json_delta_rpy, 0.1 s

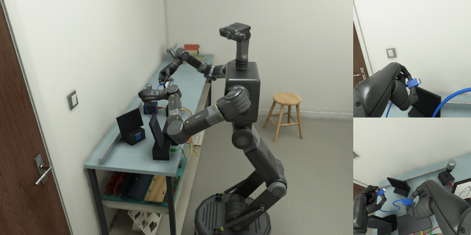R 468 -207 353, 10 75 -66, 83 -43 -36, 6, tips 18 32 124, 16 62 125, 7 45 62, -10 43 55, -22 42 51. L 565 -69 303, 62 -39 -68, -78 -35 -52, 5, tips 17 -32 106, 18 -61 108, 7 -45 63, -10 -43 56, -22 -41 51. Base. Camera 65 1562 1078, 16 -87 -47, -99 -16 -5

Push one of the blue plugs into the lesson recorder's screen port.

{"right": {"position": {"x": -0.3, "y": -1.2, "z": -0.1}, "grip": 0.00}, "left": {"position": {"x": -0.3, "y": -1.2, "z": 0.1}, "grip": 0.00}, "base": {"forward": -3.3, "left": -19.2, "turn_left": 1.1}}
